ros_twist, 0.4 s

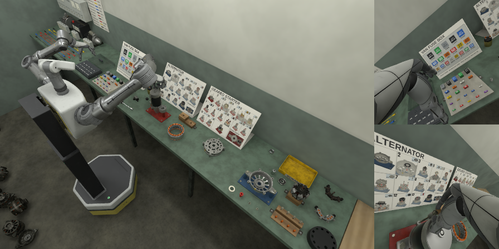R 621 -196 232, -1 0 -100, 73 -69 -1, 8, tips 17 33 122, 18 69 123, 7 47 80, -11 43 71. L 431 457 305, 0 0 -100, -100 0 0, 104, tips 9 10 133, 25 -112 135, 6 -113 135, -11 -113 131. Base. Camera -165 -1180 1254, 49 43 -76, 68 -74 2

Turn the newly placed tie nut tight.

right_twist: {linear: {x: -0.001, y: -0.002, z: 0.002}, angular: {x: 0.00, y: -0.02, z: 1.32}}
right_gripper: {position: 0.008}
right_thumb: {thumb_x: 0.000, thumb_y: 0.000, thumb_z: 0.000}
right_index: {index_x: 0.000, index_y: 0.000, index_z: 0.000}
right_middle: {middle_x: 0.000, middle_y: 0.000, middle_z: 0.000}
right_ring: {ring_x: 0.000, ring_y: 0.000, ring_z: 0.000}
left_twist: {linear: {x: 0.000, y: -0.002, z: 0.001}, angular: {x: 0.00, y: 0.00, z: 0.00}}
left_gripper: {position: 0.104}
left_thumb: {thumb_x: 0.000, thumb_y: 0.000, thumb_z: 0.000}
left_index: {index_x: 0.000, index_y: 0.000, index_z: 0.000}
left_middle: {middle_x: 0.000, middle_y: 0.000, middle_z: 0.000}
left_ring: {ring_x: 0.000, ring_y: 0.000, ring_z: 0.000}
cmd_vel: {linear: {x: 0.000, y: 0.000}, angular: {z: 0.000}}
